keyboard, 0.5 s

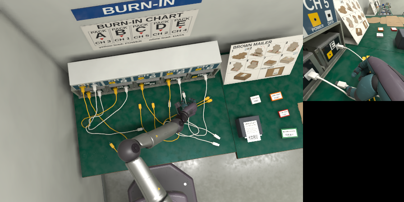R 215 1527 298, -14 77 63, 97 0 22, 14, tips 14 27 124, 15 68 125, 7 43 74, -10 40 66, -21 39 59. Base. Camera 1581, 0 98 19, 100 0 0

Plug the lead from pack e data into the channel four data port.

> d2 f8 w17 k7 e1 l2 x1
